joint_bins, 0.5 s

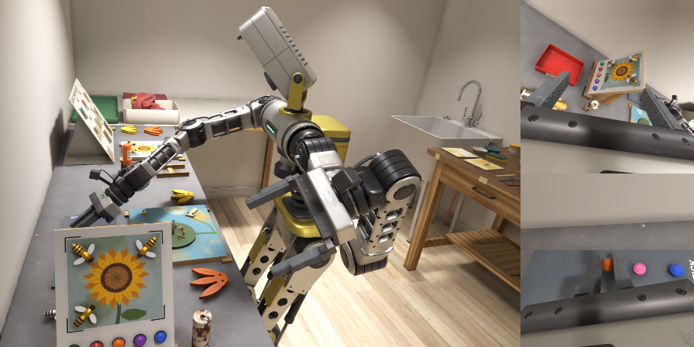R joints 74 -4 -95 50 31 -40 -115, 666 95 51, 77 27 -59, 33 -94 0, 18. L joints -8 65 80 90 -94 103 1, 300 618 351, 85 -10 -51, 14 -90 41, 110. Torso joints 432. Base. Camera 467 1085 660, -27 -88 -39, -96 25 12

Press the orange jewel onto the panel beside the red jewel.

138 190 127 235 101 40 198 0 128 128 128 128 128 128 128 255 128 128 128 128
